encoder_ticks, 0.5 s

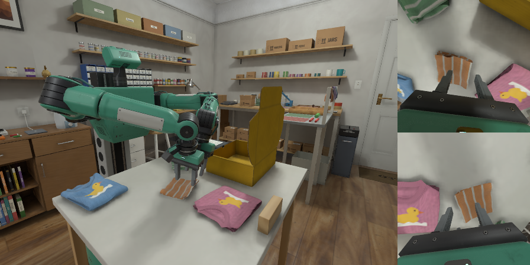R joints 104 24 -117 72 -58 78 115, 679 -145 75, -18 13 -97, -96 -25 14, 53. L joints 93 8 -97 69 106 -77 -17, 654 -66 72, -10 -22 -97, 96 24 -15, 53. Torso joints 529. Base. Camera 1092 -592 401, -60 76 -25, 78 62 0
3234,2325,719,2868,1390,2932,3359,53,3106,2144,945,2832,3258,1171,1856,53,529,0,0,2048

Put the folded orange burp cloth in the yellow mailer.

3256,2373,714,2970,1338,2838,3402,53,3127,2156,925,2909,3191,1219,1921,53,529,0,0,2048
